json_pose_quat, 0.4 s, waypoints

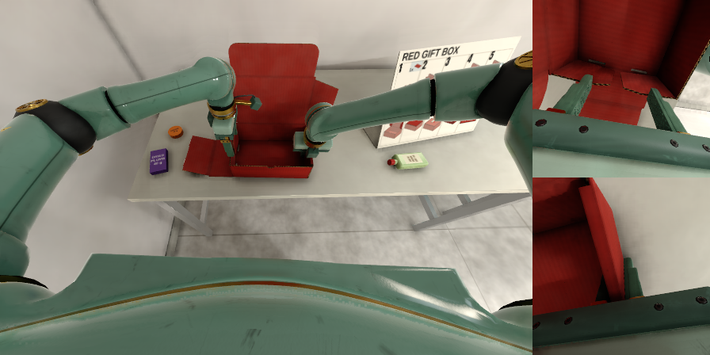R 521 -125 20, 26 0 -97, 1 -100 0, 9. L 503 125 95, 0 -1 -100, -100 -1 0, 79. Base. Camera 134 2 537, 48 2 -88, 4 -100 0
{"right": {"position": [0.521, -0.125, 0.020], "rotation": [0.001, 0.991, 0.003, 0.132], "gripper": 0.009}, "left": {"position": [0.503, 0.125, 0.095], "rotation": [0.002, 0.710, -0.704, 0.003], "gripper": 0.079}, "base": [0.000, 0.000, 0.000]}

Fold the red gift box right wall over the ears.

{"right": {"position": [0.522, -0.122, 0.006], "rotation": [-0.004, 0.991, 0.003, 0.132], "gripper": 0.013}, "left": {"position": [0.491, 0.136, 0.113], "rotation": [0.001, 0.722, -0.692, 0.006], "gripper": 0.031}}
